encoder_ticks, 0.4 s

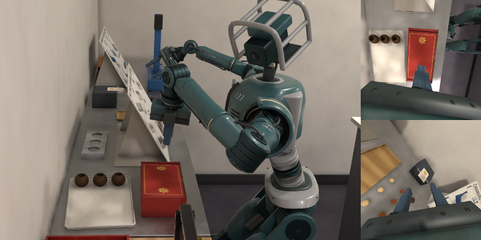R joints 138 98 -119 91 -83 53 -84, 493 -570 1056, 83 10 -55, 55 -30 78, 48. L joints 132 78 -99 122 -62 101 -40, 331 296 1076, 10 -18 -98, -99 -2 -10, 0. Torso joints 328. Base. Camera 208 1655 1633, 6 -94 -34, -100 -8 5
3619,3165,692,3084,1109,2656,1090,48,3550,2931,926,3434,1346,3193,1590,0,328,0,0,2048

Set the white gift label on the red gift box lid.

3528,3025,603,2931,1302,2510,816,48,3550,2931,926,3434,1346,3193,1590,0,328,0,0,2048
